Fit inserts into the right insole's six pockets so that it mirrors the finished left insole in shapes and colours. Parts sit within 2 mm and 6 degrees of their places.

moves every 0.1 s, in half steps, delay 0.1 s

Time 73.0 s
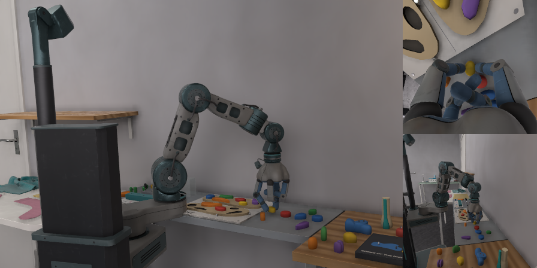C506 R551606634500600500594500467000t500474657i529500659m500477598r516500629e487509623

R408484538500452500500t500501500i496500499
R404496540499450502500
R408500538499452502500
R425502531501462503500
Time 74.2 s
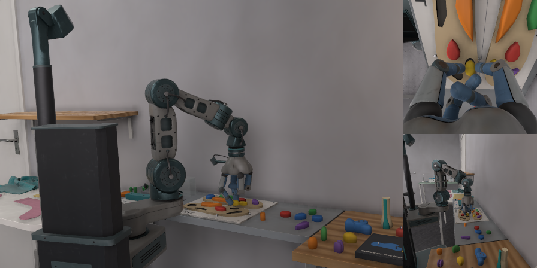C506 R522603646500600500598500519000t500473658i528500659m500477598r516500629e462505623

R500514500
R500516500500498500500
R500514500
R500510500
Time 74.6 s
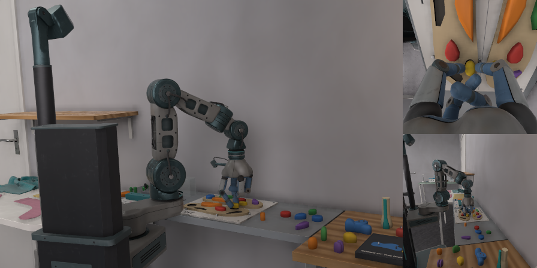C506 R522605646500600500598500520000t500473658i528500659m500477598r516500629e463505624

hold
R500502500
hold
hold
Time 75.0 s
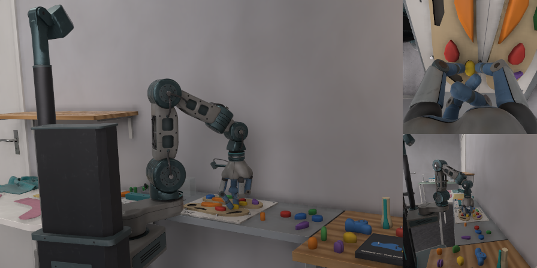C506 R522606646500600500598500520000t500473658i528500659m500477598r516500629e464505624

Rt500499500i501500500
hold
Rt500499500
Rt500499500i502500500
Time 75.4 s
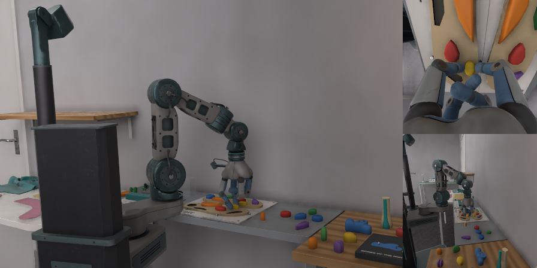C506 R522606646500600500598500520000t500472658i529500659m500477598r516500629e464505624

Rt500499499
Rt500499499
Rt500499500i502500501
Rt500498500i502500501
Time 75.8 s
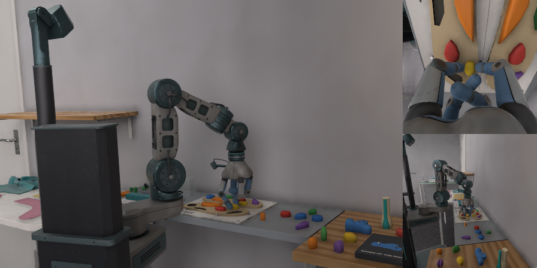C506 R522606646500600500598500520000t500471657i529500658m500477598r516500629e464505624

Rt500497501
Rt500498500i503500501
Rt500498500
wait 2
R500490500
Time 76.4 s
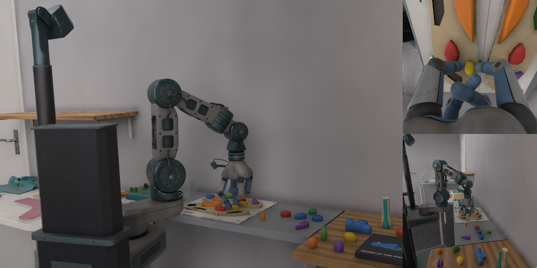C506 R522606646500600500598500520000t500467657i530500659m500477598r516500629e464505624

R503478499500498500500i503500501
R515462488500486500500i501500500
R532458474500470500500i501500499
R555468452500458500500i500500498
